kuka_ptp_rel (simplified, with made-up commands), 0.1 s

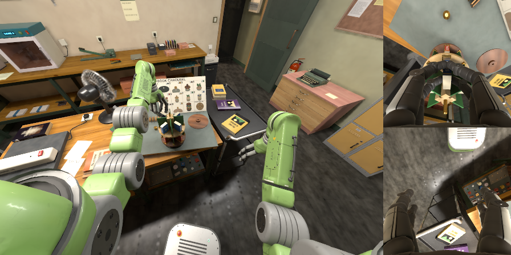R joints 7 -25 97 45 109 161 12, 469 -247 215, 0 0 -100, 0 100 0, 126, tips 18 -74 147, 18 74 147, -18 74 147, -18 -74 147. L joints 14 59 31 14 133 143 -94, 661 300 264, -9 -17 -98, 90 -44 0, 0, tips 19 6 146, 18 -7 146, -18 -15 146, -18 15 146. Torso joints 844. Base. Head 10 48. Camera 113 14 789, 66 12 -75, 17 -98 0

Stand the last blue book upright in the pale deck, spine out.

; hold
